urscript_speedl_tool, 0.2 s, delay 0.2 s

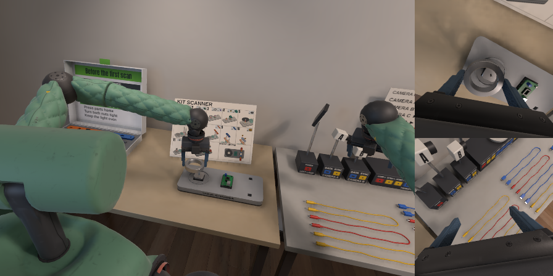R 596 425 646, 41 88 24, 71 -14 -69, 110. L -21 581 779, -1 100 0, 100 1 4, 83. Base. Camera 679, 3 50 86, 100 -6 0

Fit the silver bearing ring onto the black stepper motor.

speedl(in_tool([-0.001, -0.004, -0.005, 0.00, 0.00, 0.00]), a=5) # right
rq_move(0) # right
speedl(in_tool([-0.003, 0.006, 0.056, -0.01, 0.00, -0.02]), a=5) # left
rq_move(76) # left
set_base([0.000, 0.000, 0.00])
